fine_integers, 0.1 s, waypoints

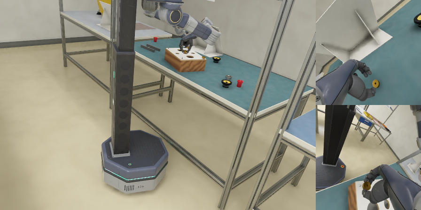R 362 149 984, 0 0 -100, -86 50 0, 19, tips 16 29 124, 24 62 126, 7 63 125, -10 43 56, -22 41 51. L 543 595 876, 0 0 -100, -91 -42 0, 38, tips 15 -20 125, 24 -73 126, 6 -73 125, -10 -40 66, -21 -39 59. Base. Camera -399 -1528 1502, 30 83 -48, 95 -28 10
36169,14940,98393,-15636,27235,1,1862,1564,2883,12423,2426,6180,12620,663,6312,12472,-976,4306,5559,-2166,4140,5088,54316,59505,87619,26449,-16944,3,3786,1531,-2017,12453,2370,-7284,12568,634,-7323,12516,-982,-4016,6599,-2149,-3879,5942,0,0,0

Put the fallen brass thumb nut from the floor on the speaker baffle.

35684,15241,98034,-16890,26478,-37,314,1754,4208,12043,2241,5252,12256,652,5888,12301,-986,4326,5519,-2099,4057,5145,54326,59520,87641,26409,-16934,1,3887,1515,-1952,12456,2372,-7279,12570,630,-7456,12516,-987,-4068,6546,-2111,-3918,5947,-12,-5,0
